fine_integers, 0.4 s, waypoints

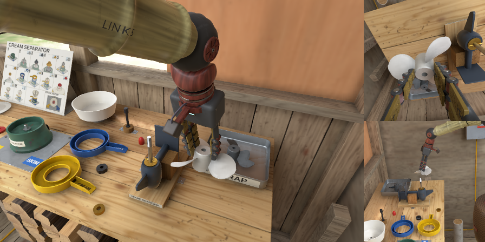R 482 -343 230, 27 -16 -95, 50 86 -1, 43. Camera 71 -291 579, 83 0 -55, 2 -100 3
48210,-34288,22979,7384,27369,-1258,4303

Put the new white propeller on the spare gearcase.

51454,-26099,29589,1295,27690,103,3422
